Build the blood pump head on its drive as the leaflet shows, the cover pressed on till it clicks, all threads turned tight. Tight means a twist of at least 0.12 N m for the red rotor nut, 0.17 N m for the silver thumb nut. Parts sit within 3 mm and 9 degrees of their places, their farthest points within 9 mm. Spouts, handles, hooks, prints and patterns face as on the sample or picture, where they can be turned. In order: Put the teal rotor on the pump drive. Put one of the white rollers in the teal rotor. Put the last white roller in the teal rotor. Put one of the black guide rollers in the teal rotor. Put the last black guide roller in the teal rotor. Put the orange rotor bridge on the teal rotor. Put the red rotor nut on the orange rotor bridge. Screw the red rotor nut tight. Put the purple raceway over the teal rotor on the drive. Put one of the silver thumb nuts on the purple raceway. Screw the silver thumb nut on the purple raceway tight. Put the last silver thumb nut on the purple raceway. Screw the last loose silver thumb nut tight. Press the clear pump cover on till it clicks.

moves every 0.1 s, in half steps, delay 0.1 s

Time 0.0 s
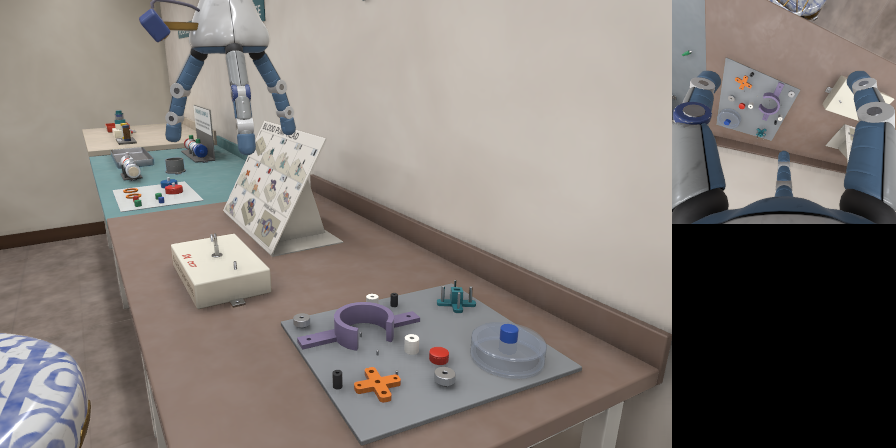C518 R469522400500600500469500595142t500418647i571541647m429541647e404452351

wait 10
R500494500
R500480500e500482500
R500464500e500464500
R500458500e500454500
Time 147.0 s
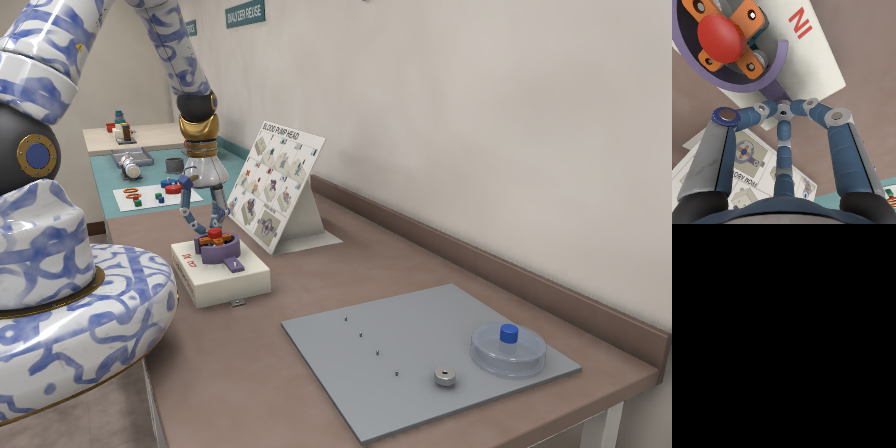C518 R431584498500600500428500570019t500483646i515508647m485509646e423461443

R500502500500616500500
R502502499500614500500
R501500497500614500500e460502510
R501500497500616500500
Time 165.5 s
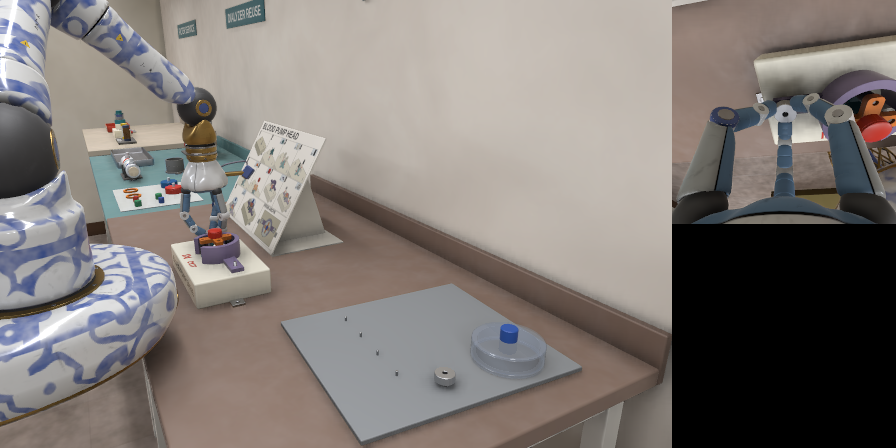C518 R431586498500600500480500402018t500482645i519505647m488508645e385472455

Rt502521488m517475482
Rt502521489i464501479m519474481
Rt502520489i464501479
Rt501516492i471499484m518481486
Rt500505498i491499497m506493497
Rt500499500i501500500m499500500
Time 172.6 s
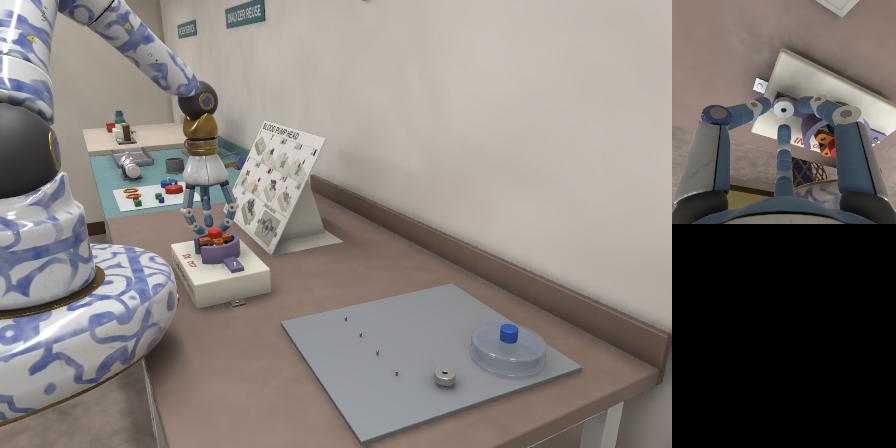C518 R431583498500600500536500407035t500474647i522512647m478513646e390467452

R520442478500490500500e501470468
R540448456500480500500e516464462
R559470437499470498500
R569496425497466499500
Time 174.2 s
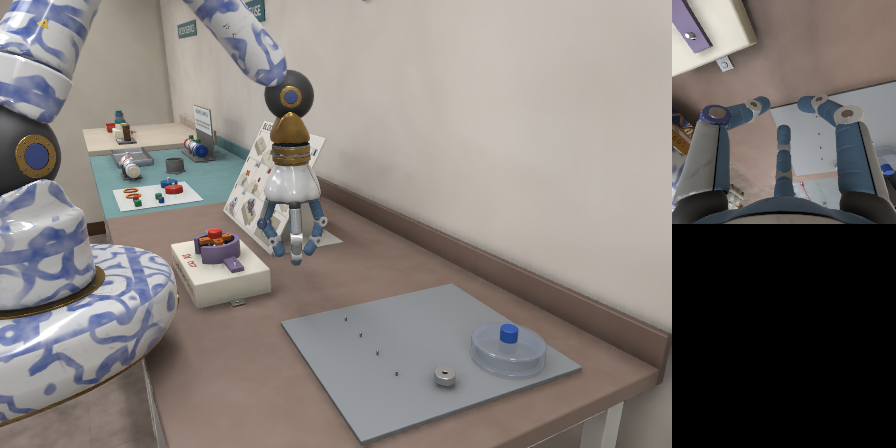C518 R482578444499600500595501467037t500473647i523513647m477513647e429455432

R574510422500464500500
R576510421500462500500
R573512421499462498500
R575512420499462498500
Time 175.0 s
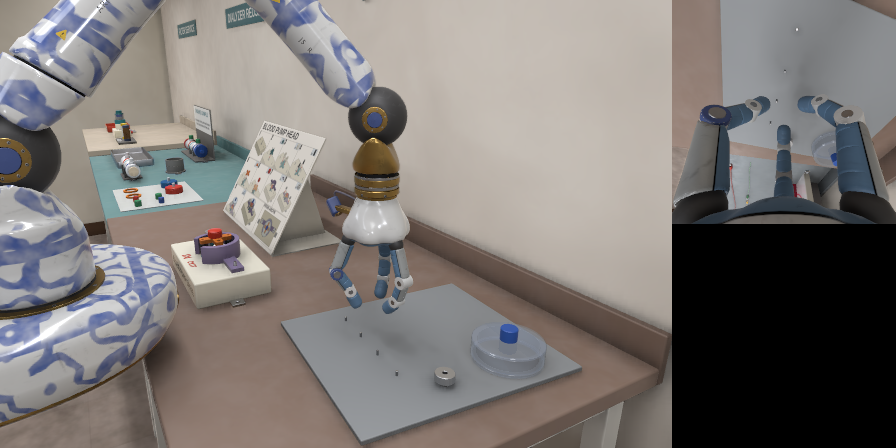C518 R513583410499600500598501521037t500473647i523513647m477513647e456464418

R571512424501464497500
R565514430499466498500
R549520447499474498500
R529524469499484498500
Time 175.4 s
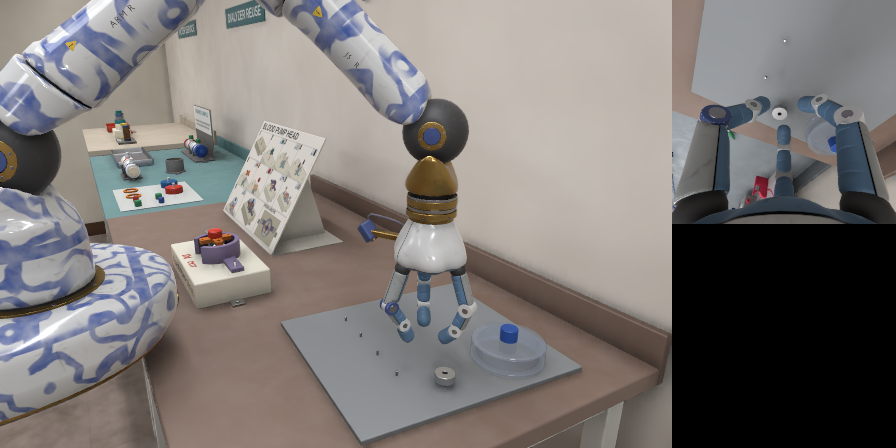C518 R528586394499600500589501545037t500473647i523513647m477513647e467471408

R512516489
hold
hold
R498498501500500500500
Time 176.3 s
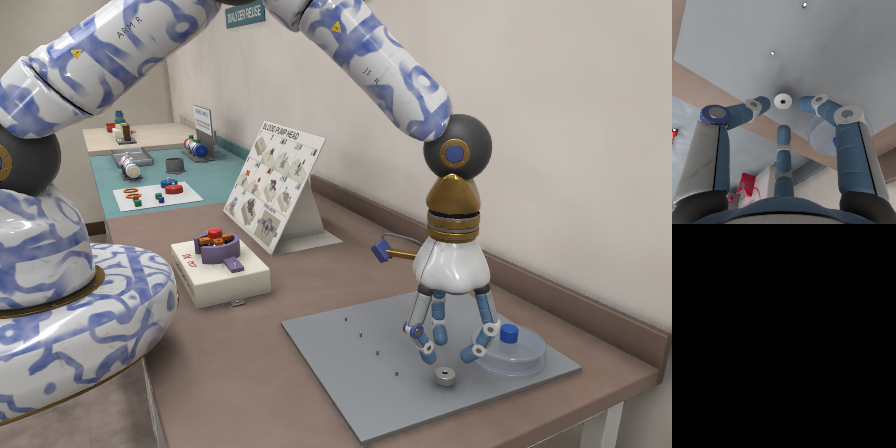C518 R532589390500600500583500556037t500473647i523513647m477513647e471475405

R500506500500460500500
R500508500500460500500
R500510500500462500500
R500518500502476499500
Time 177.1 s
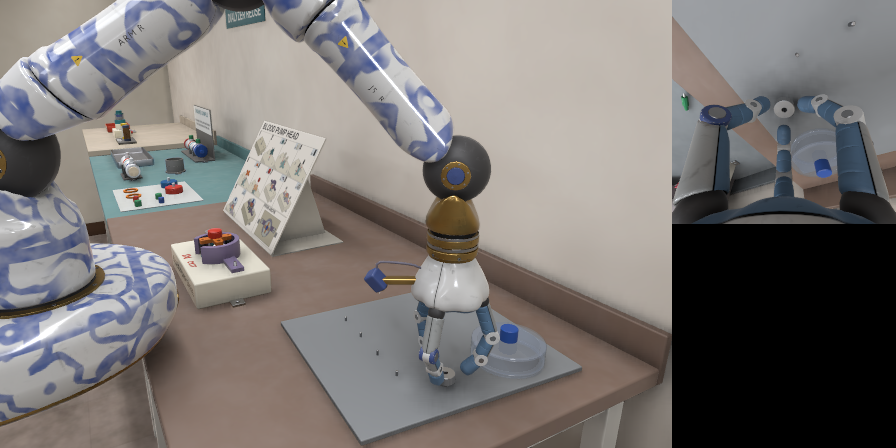C518 R532595389500600500556500583037t500473647i523513647m477513647e473478400

hold
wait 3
R500498500t500503500i497499500m502499500
Rt500505500i496497500m504498500
Ri496497500
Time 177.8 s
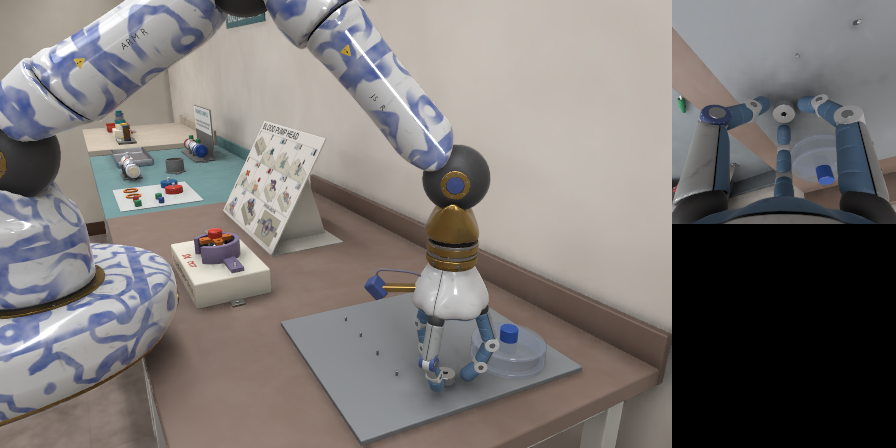C518 R532597389500600500556500583036t500474647i523513647m477513647e474479400

Rt500505500i496497500m504498500
Rt500505500i495498500m504498500
Rt500505500i495498500m504497500
Rt500505500i495497500m504497500
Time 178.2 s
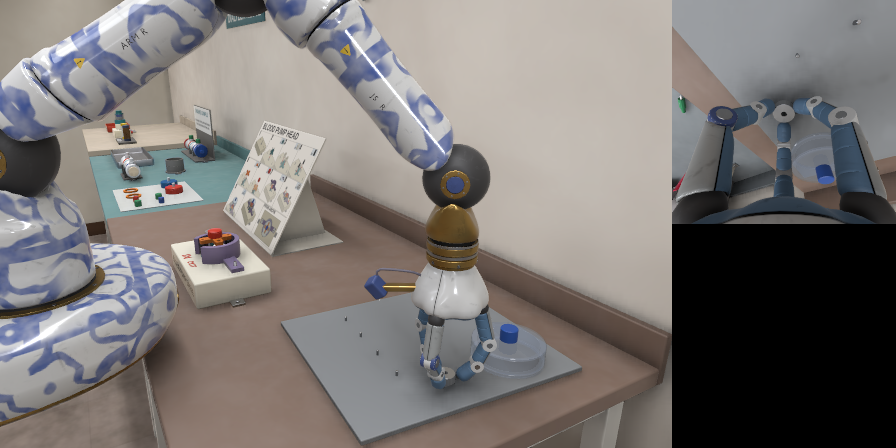C518 R532597389500600500556500583025t500480647i518510647m482511647e474478400

Rt500501499i498498499m502499499
Rt500504498i494496497m506497497
Rt500508496i490493494m510494494
R498498501
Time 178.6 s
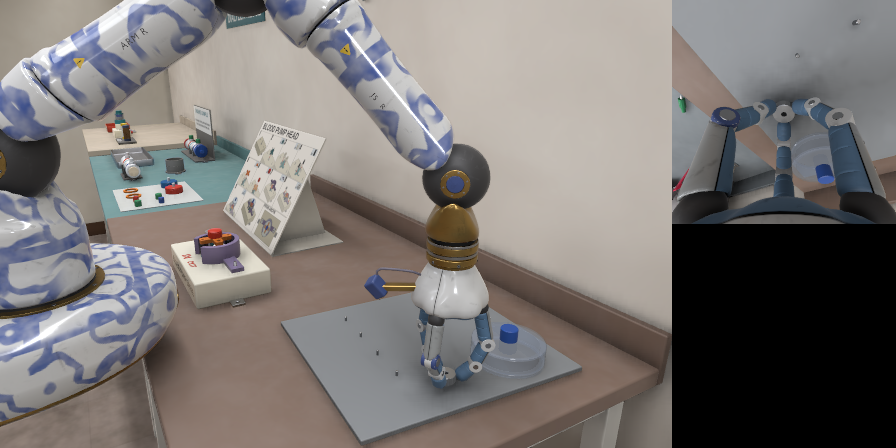C518 R532597389500600500556500583022t500481647i516510647m483510647e474478400

R498486501m509495496
R494472505500498500500t500507497i492495496m507496497
R474468520498486501500t500506498i494496497m505497498
R453472540499474503500
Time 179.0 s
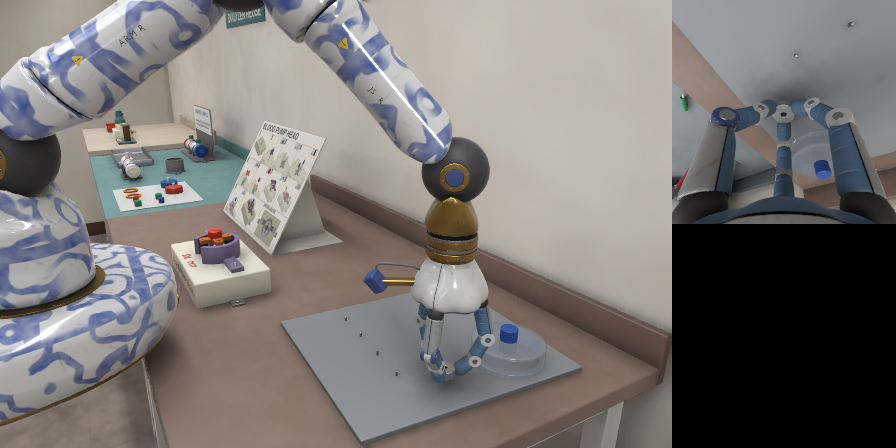C518 R532594390501600500555499583020t500482647i516509647m484509646e473476400

R440478554501468502500
R433484558500464500500
R431488559500462500500e457462525
R431488561501462502500t500507497i493495496m506496497
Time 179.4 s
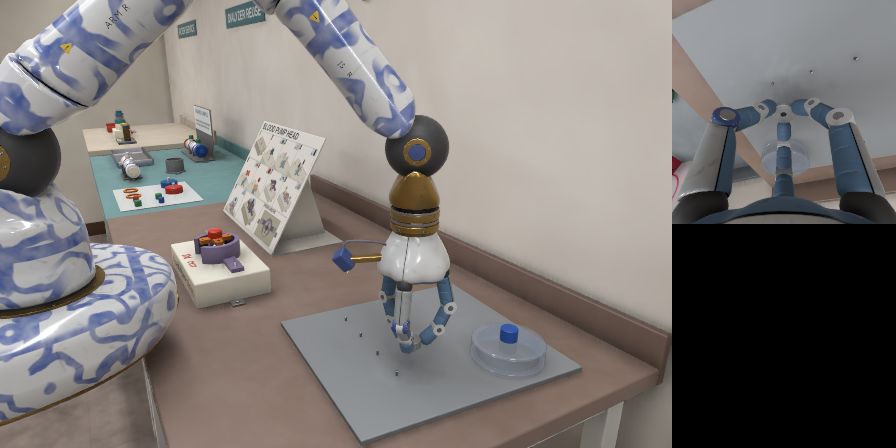C518 R521590400501600500536500593021t500482647i516509647m484509646e465468404

R431488561501462502500i492495496m507495497
R431488559501464502500t500508496m508495496
R430488560500462500500
R430488560498462501500
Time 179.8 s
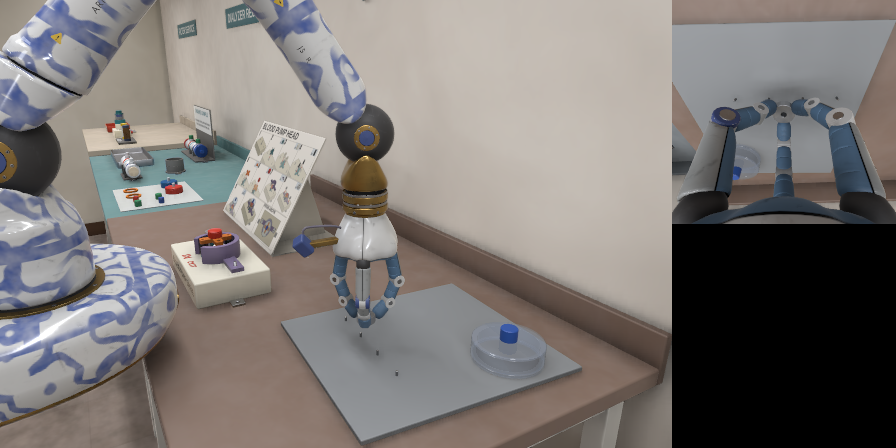C518 R506587413501600500509500600021t500482647i516509646m484509646e456460408

R432488560499464503500t500505498i494495497m505496498
R432488560501464502500
R431488561501462502500
R431488559501462502500m506496497
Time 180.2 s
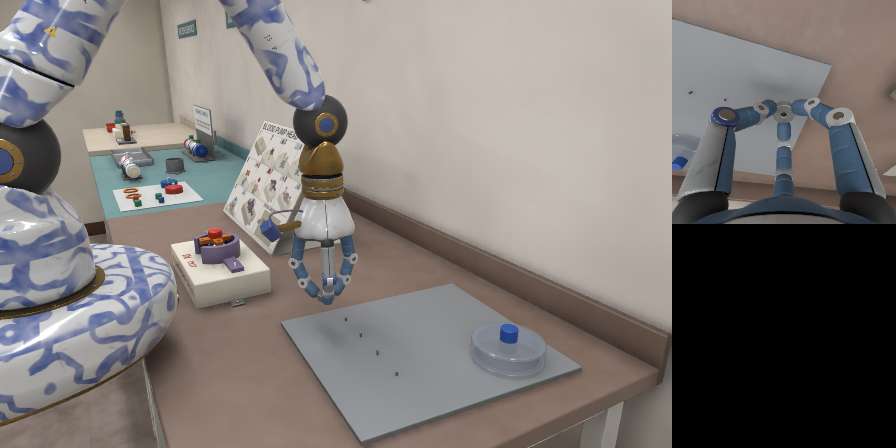C518 R491585425501600500482500598021t500482646i516509646m484509646e447455412

R432488560501462502500
R431488559500464500500
R430488560500464500500
R430488560501462502500
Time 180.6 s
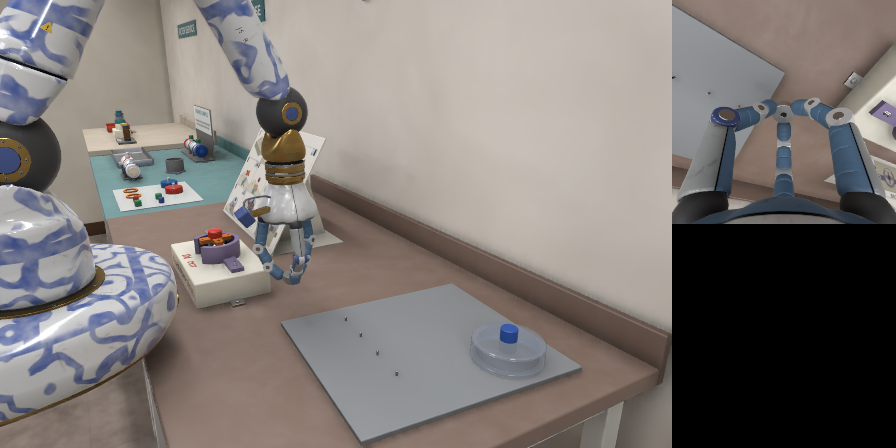C518 R477582438501600500456500590021t500482647i516509646m484509646e439452414

R434488560501462502500
R434490560501464502500
R431490561501464502500t500507497
R433492558500466500500
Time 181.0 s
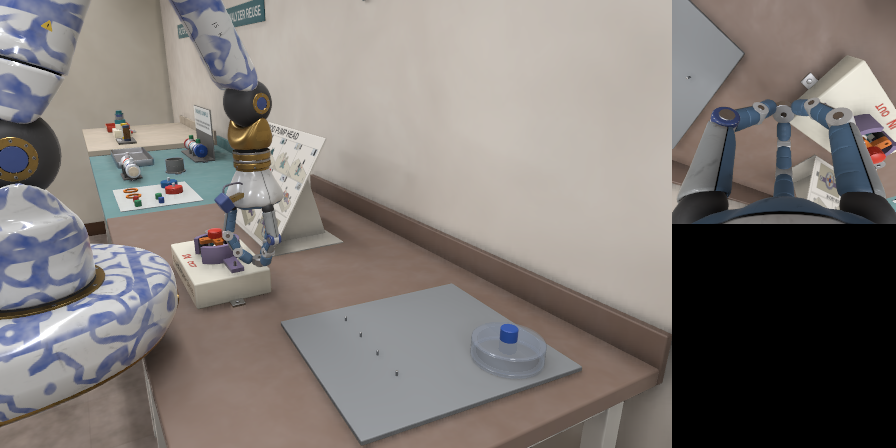C518 R463580451501600500433500574021t500482647i516509646m484509646e432450417

R450504542500472500500i493494497m507496497
R469514527501474502500
R487512514501448502500e507506510
R497504504501418502500e511504499
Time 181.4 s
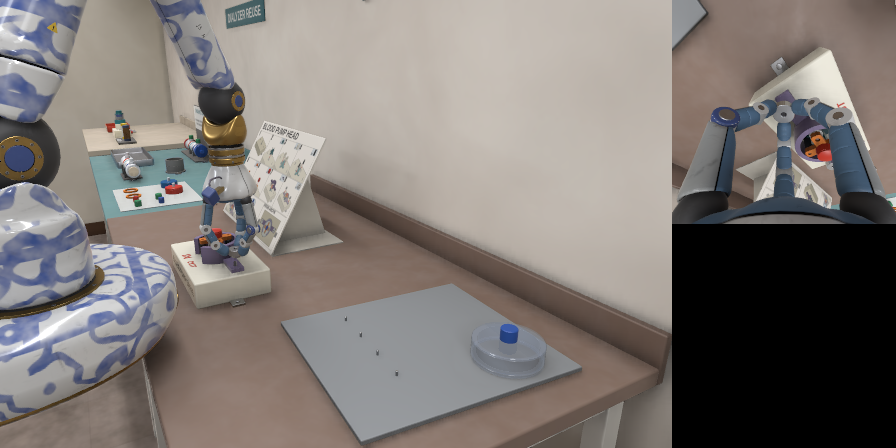C518 R452581460501600500419501558021t500482646i516509647m484509646e429450421

R499500498501404502500i492494496m507495497
R501500497500400500500t500508496i491494495m508494496
R500500500500400500500
R500500500500398500500m507494496
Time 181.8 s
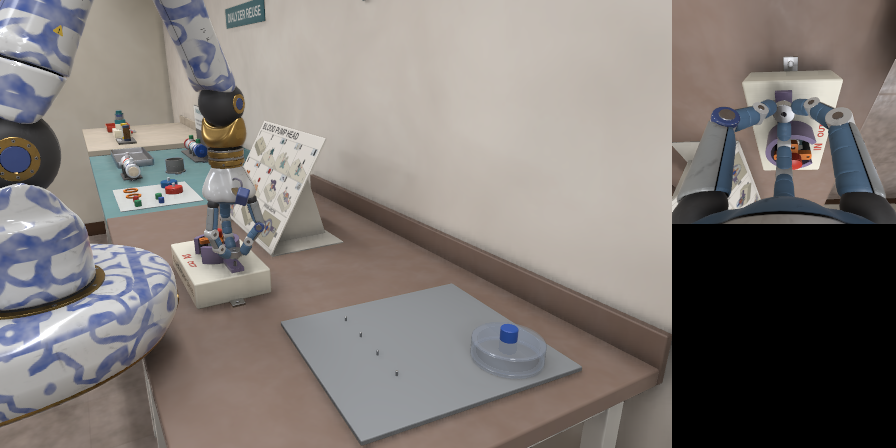C518 R451581461500600500400500498020t500482646i516509647m484509646e432451420

R500498500500400500500t500508497
R501500497500400500500
R499500498501398502500
R500500500501406502500e544512472
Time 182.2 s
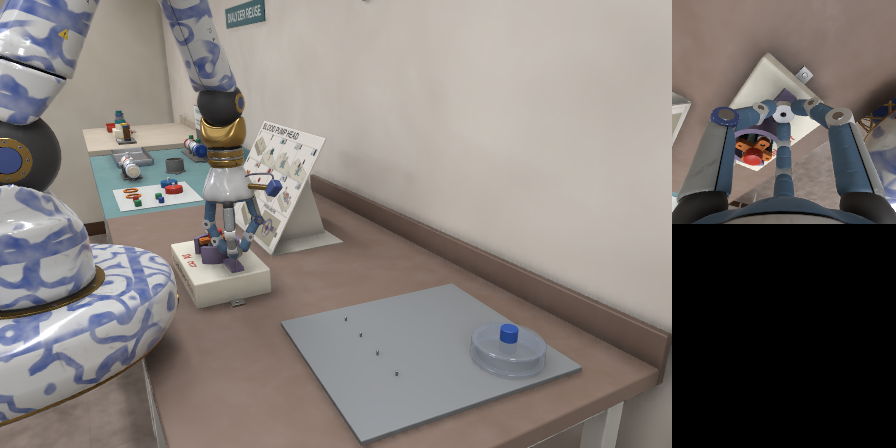C518 R451581461500600500427500431020t500481646i516509646m484509646e436452417

R501500502500442500500
R502500499500478500500
Rt500507497i494495497m506496497
Rt500506498i495496498m505497498
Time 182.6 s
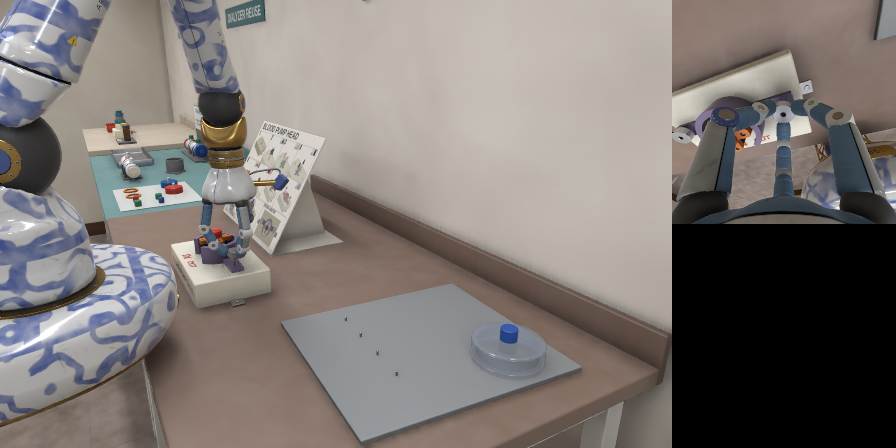C518 R451581461500600500465500406020t500481647i516509646m484509646e442453413

Rt500506497
R499502503i495495497e508504498
R499504503e512506498
R501506502e512506498
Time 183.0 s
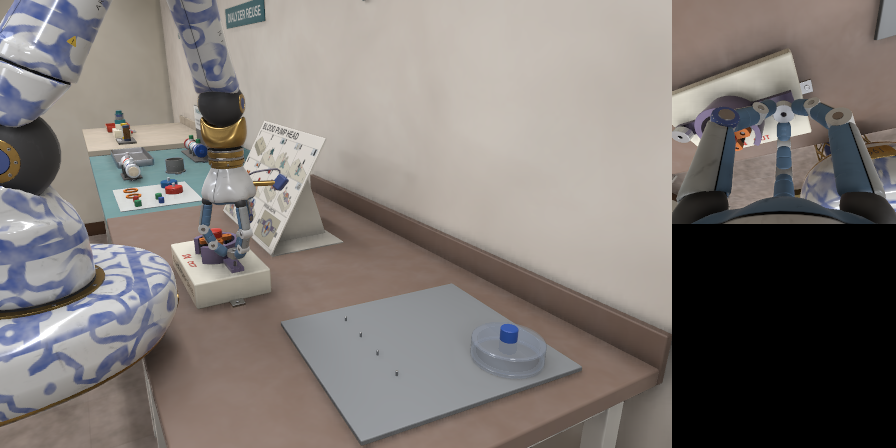C518 R451581461500600500465500406021t500481646i516509647m484509646e443453413

R500506500e511506499
R500506500e507504501
R497504499e504502503
R497506499
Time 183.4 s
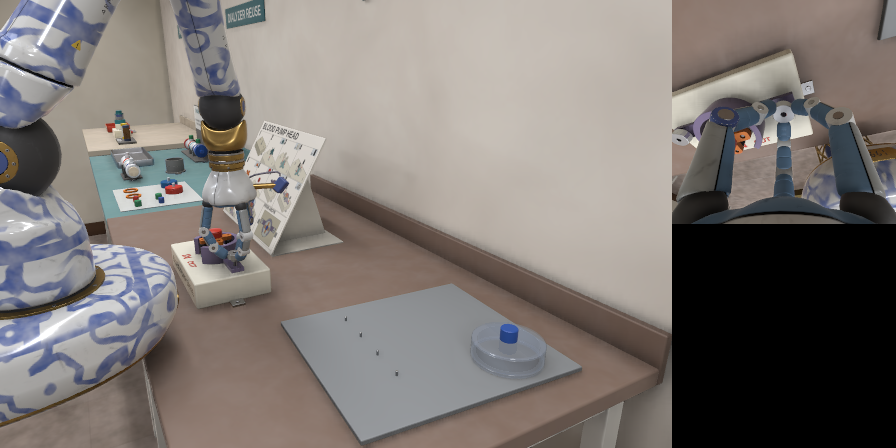C518 R451583461500600500465500406021t500481646i516509647m484509646e445455413

R500508500
hold
R501504502t500506498m504495497
hold
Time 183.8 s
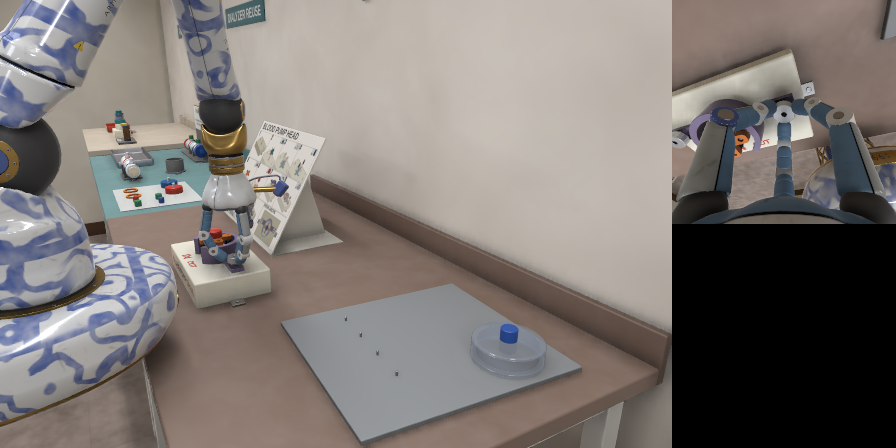C518 R451584461500600500465500406021t500482646i517509647m484510646e446455414

Rt500507498i492494496m506494497
Rt500507497i491494495m507493496
Ri490493495
R500500500500508500500t500507497
R500500500500546500500
R500500500500588500500
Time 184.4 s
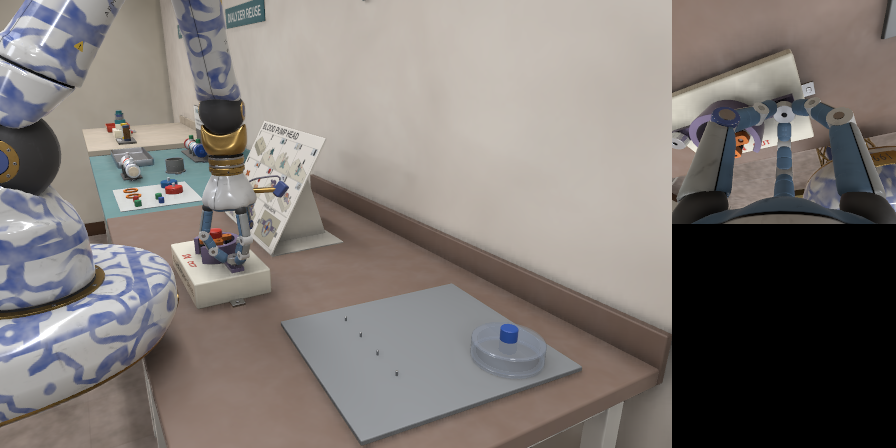C518 R451584461500600500463500407020t500482646i516509646m484510646e446455414

R500500500502610499500
R500500500499614498500
R500500500499616498500
R501500502500616500500
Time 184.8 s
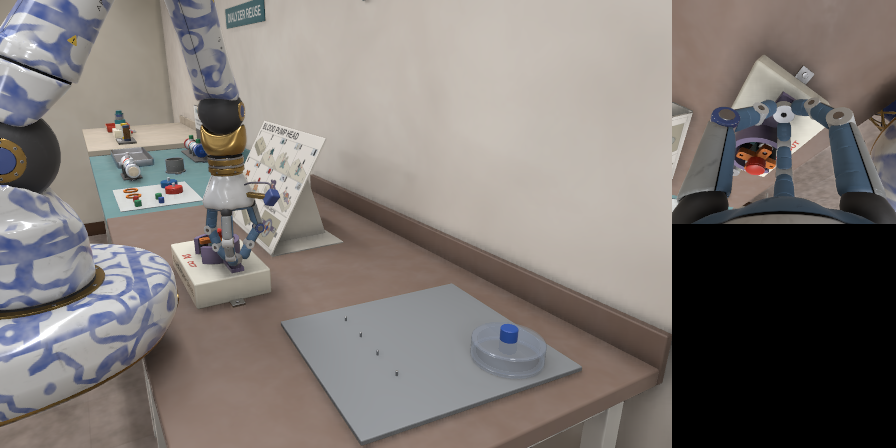C518 R451584461500600500411500454020t500482646i516509646m484509646e440454417

R500500500500616500500
R500500500500616500500i491495496m505492497
R500500500497616499500
R500500500497614499500
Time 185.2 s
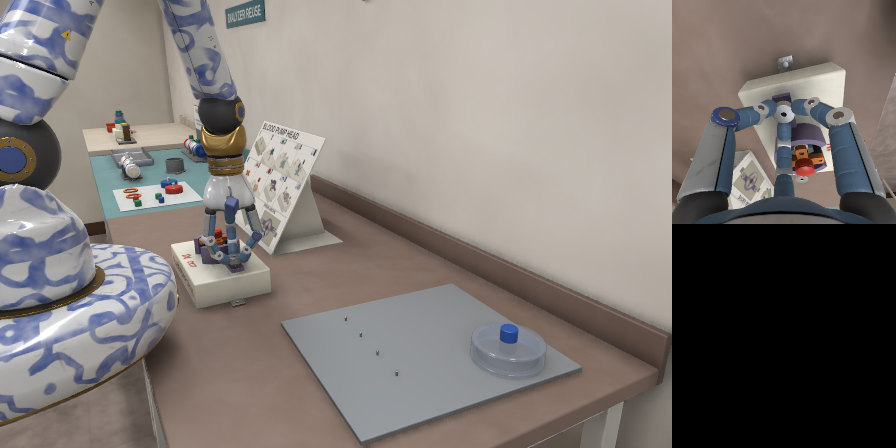C518 R451584461500600501407500536020t500482646i516509646m484509646e435452421

R500500500500616500500
R500498500500616500500
R500498500500616500500
R502500499500614500500e472500519
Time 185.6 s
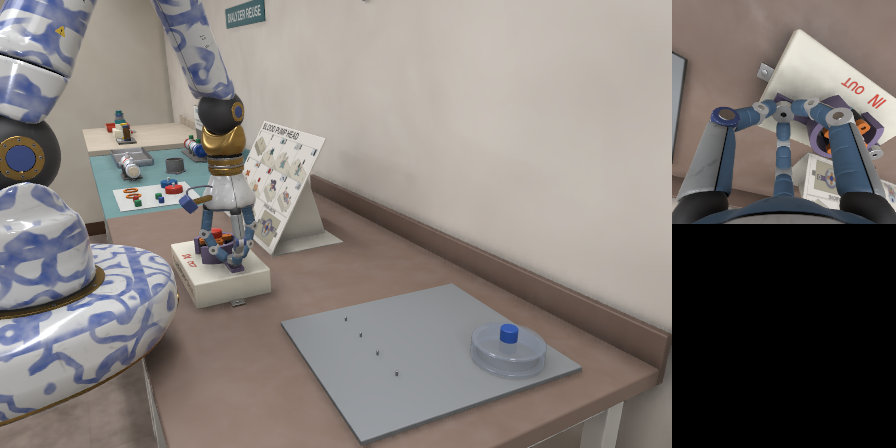C518 R451584461500600500464500593021t500482646i516509646m483509646e430452424

R499498498500614500500
R499498498500614500500
R499500498499616498500i494495497m506494496
R499500498497616499500i493495496m507493496
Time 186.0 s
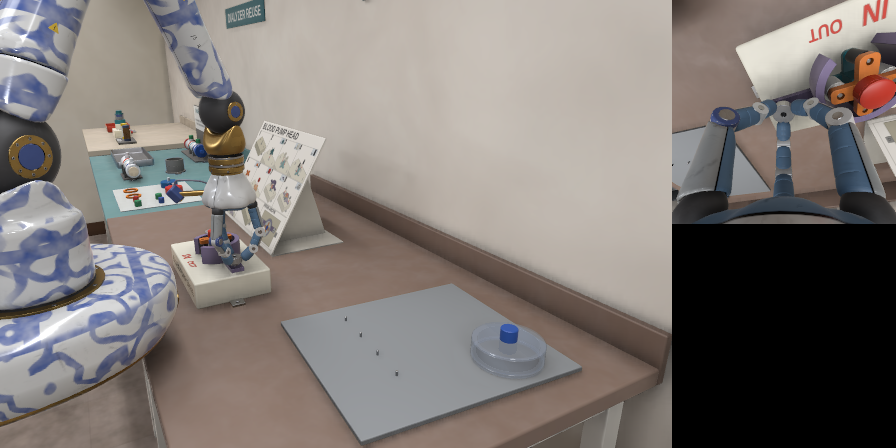C518 R451584461500600500545500589021t500482646i516509647m483509647e425452428

R499498498500614500500t500508496i492494495m508493495
R499498498500614500500
R499498498500614500500
R499498498500616500500
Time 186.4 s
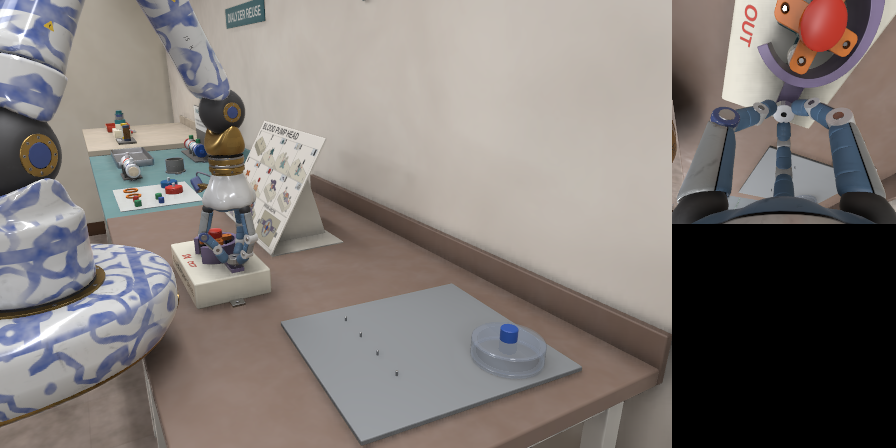C518 R451584461500600500596500527020t500482646i516509646m484509646e420452431

R499498498500614500500
R499498498500614500500
R497498499499614498500
R497496499499614498500
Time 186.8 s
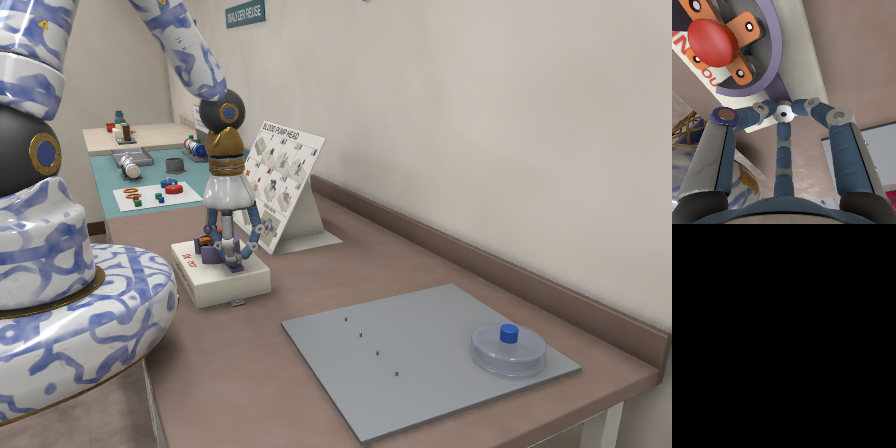C518 R451585461499600500584501446020t500482646i516509646m484509646e415454435

R500496500500614500500e463512524
R500498500500614500500
R498496501500614500500
R499496498500614500500
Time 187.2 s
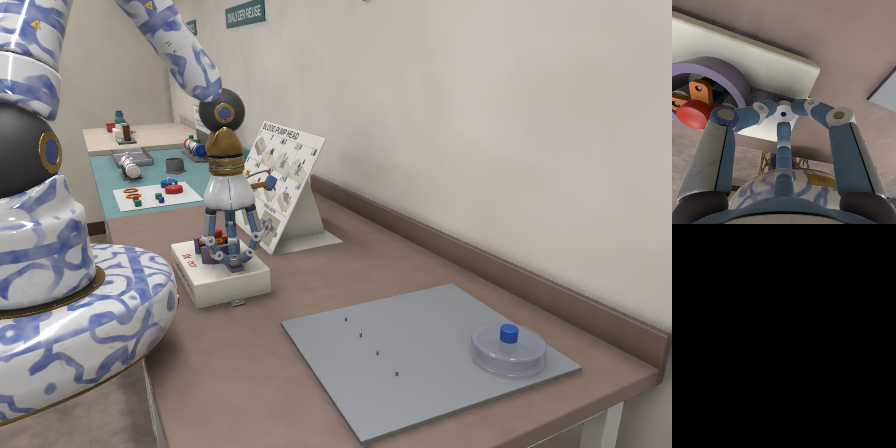C518 R451585460500600500516500401021t500482646i516509646m484509646e408456440

R499496498500616500500
R500496500499608498500
R500496500499570498500i492494496m506493496
R500496500500526500500
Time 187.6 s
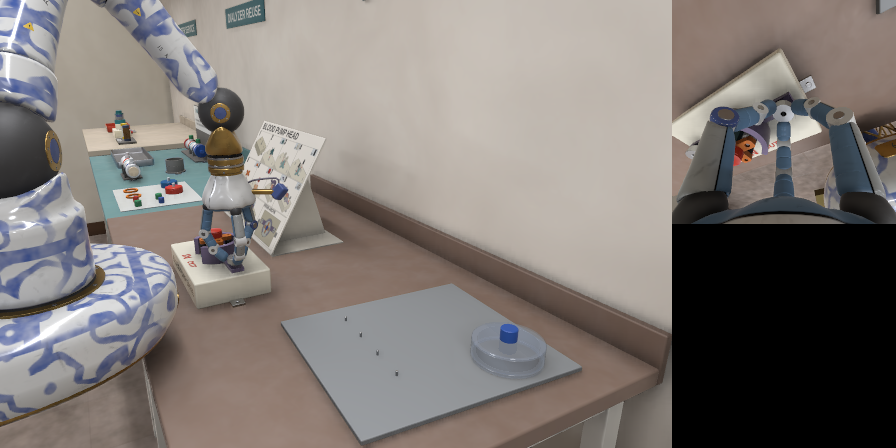C518 R451584460500600500439500421021t500481646i516509646m484509646e401460445

hold
hold
Rt500504498i496497498m503497498
Rt500501500i500500499m501500500
Rt500499500i501500500m499500500
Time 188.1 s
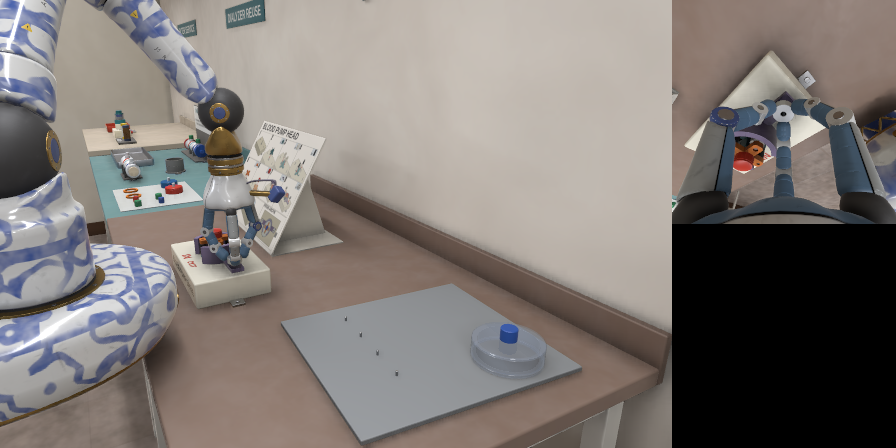C518 R451584460500600500430500429021t500481646i516509646m484509646e400460445

Rt500498500i501501500m499501500
Rt500498500i502501500m498501500
Rt500498500i502501500m498501500
Ri502501500
Rt500499500m498501500
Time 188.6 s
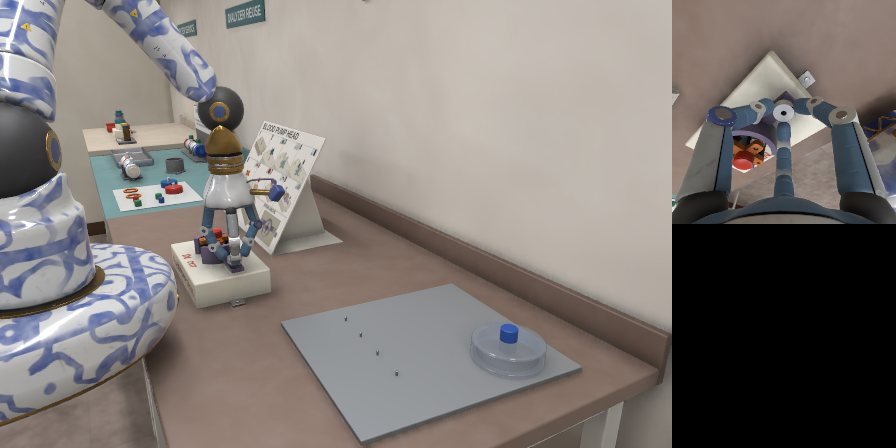C518 R451584460500600500430500428028t500478647i519511647m481511647e400460445

Rt500499500i501501500
Rt500499500
R500498500
R500494500
R500490500500476500500
R499492498500430500500
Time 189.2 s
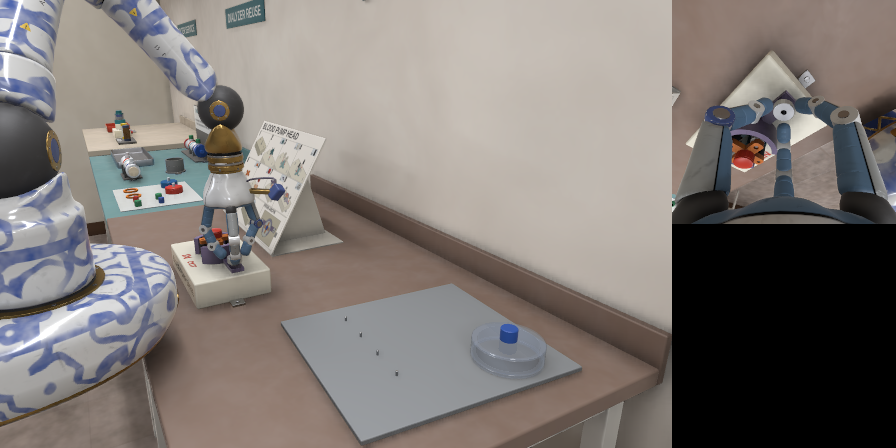C518 R451583460500600500431500427030t500477647i520511647m480511647e400460445

R500496500500398500500
R500496500500386500500
R500496500500386500500
R500498500500384500500
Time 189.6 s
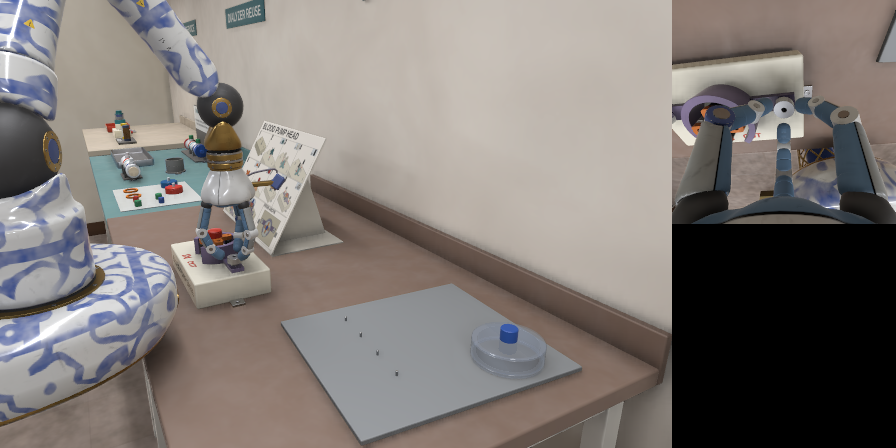C518 R451582461500600500496500400030t500477647i520511647m480511647e405456440

R502500499500384500500
R502500499500384500500
R500498500501386502500
R500498500499386503500
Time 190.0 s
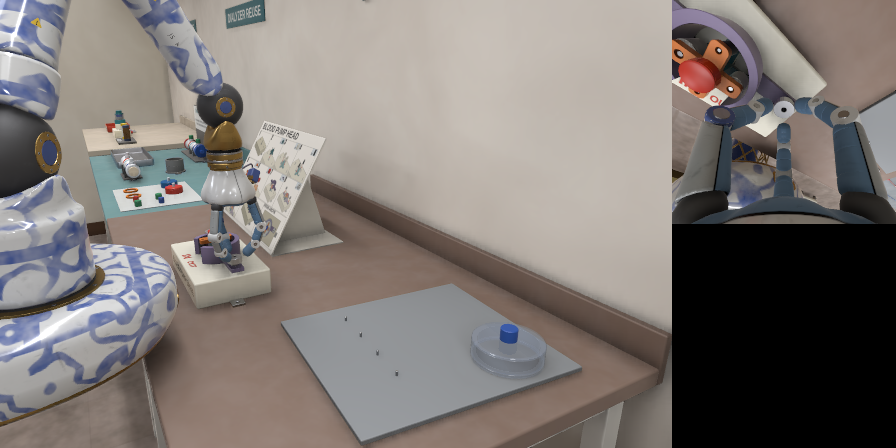C518 R451582460500600500572500430030t500477647i520511647m480511647e411453435

R500498500500384500500
R500500500500384500500e520496487
R500500500500384500500
R501500502500386500500
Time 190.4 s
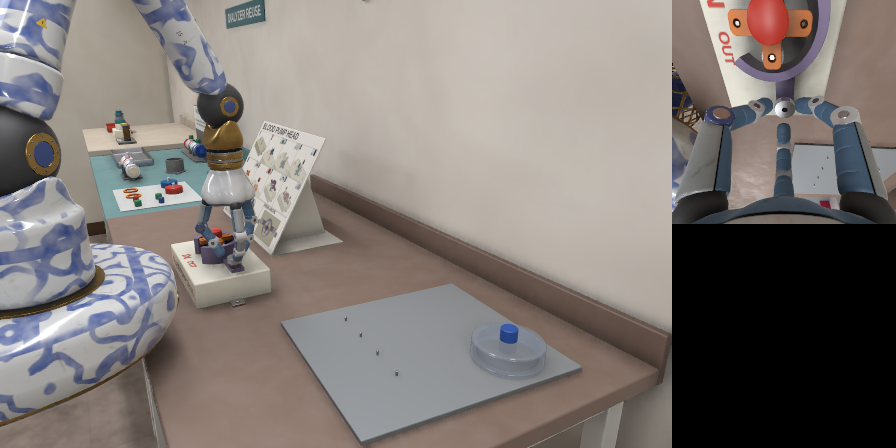C518 R451582460500600500600500507030t500477647i520511647m480511647e417452431

R500500500500386500500
R500500500498386501500
R500498500498384501500
R500498500501386502500
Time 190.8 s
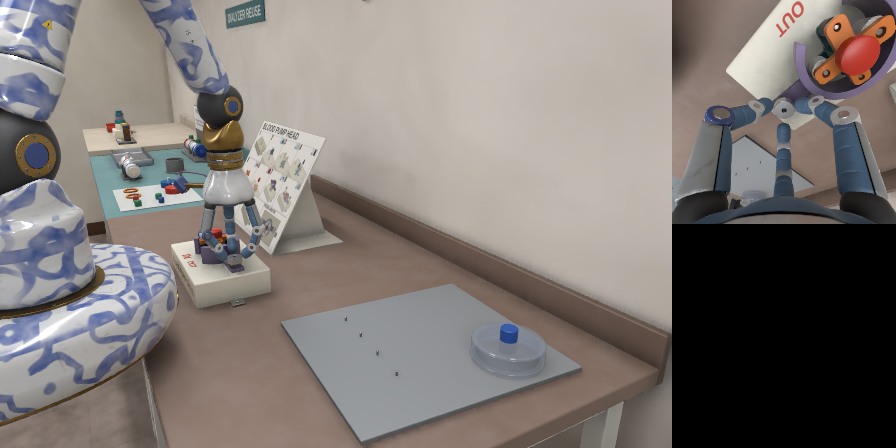C518 R451582461500600500561500579030t500477647i520511647m480511647e421451428

R499500498501386502500
R500500500500384500500
R501500502500384500500
R500498500500384500500
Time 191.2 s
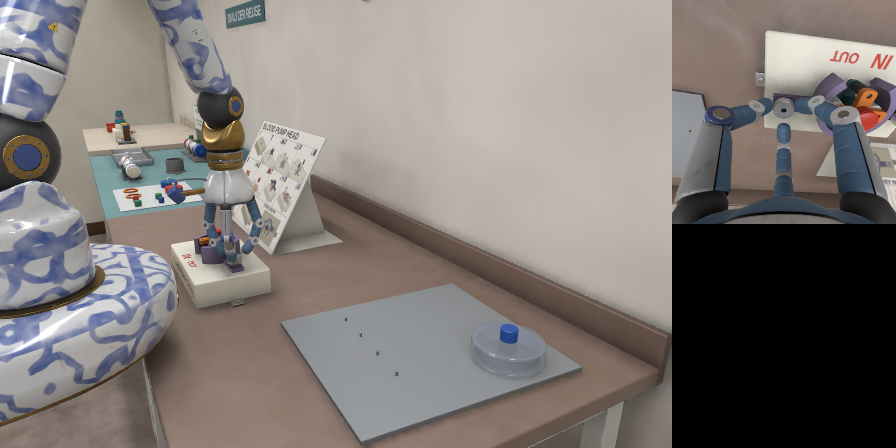C518 R451582461500600500483500598030t500477647i520511647m480511647e426451424

R502500499500386500500e517502489
R500500500500384500500
R498500501500384500500
R500498500500384500500
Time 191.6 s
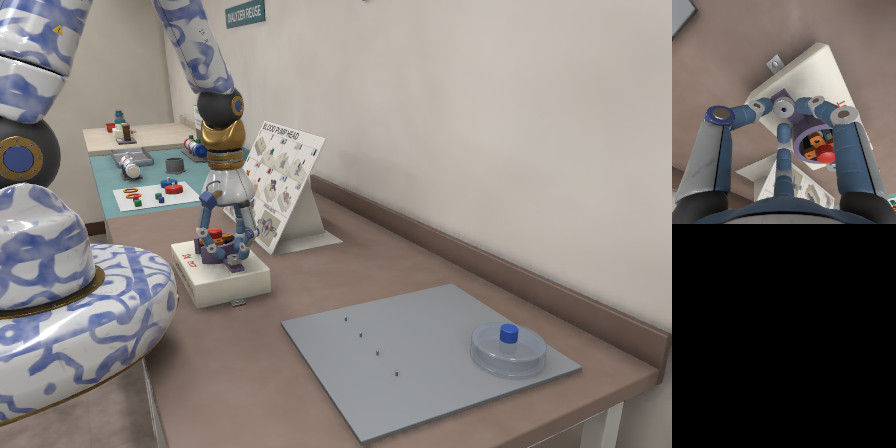C518 R451582461500600500415500553030t500477647i520511647m480511647e430451422

R502500499500384500500
R500502500500386500500
R500502500500386500500
R500502500500386500500
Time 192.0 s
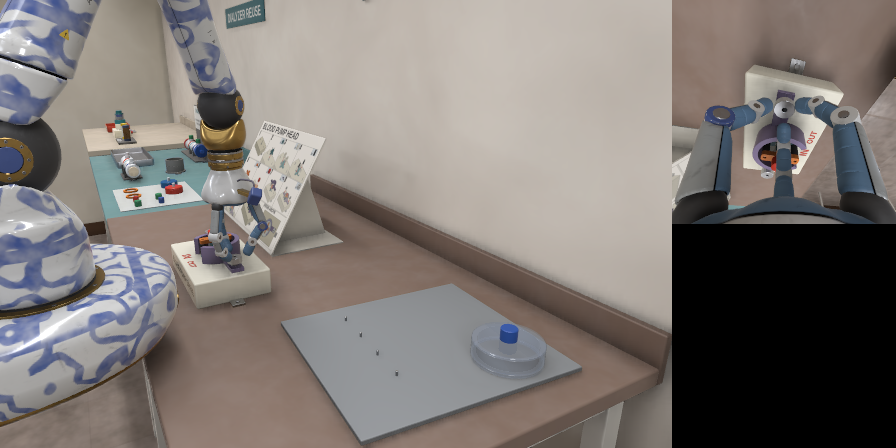C518 R451582461500600500404500472030t500477647i520511647m480511647e436452418

R500502500500386500500
R499504498498386501500
R500504500500408500500t500505500i496498500m504498500
R500506500501456502500e527512488
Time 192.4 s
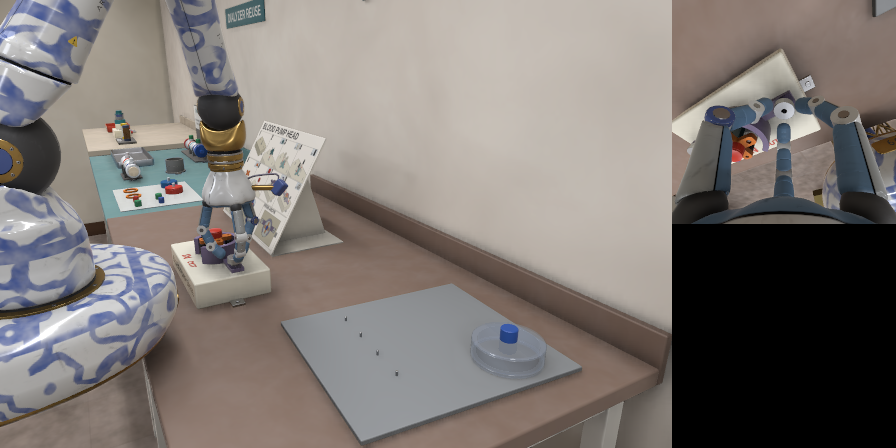C518 R451583461500600500455500411030t500477647i520511647m480511647e442453415

R500506500500514500500t500505500i496498500m504498500e519508492
R500504500500568500500t500505500i496497500m504498500
R500500500500604500500t500500499i499500500m502499500
R499500498500614500500t500503498i495498498m504497498
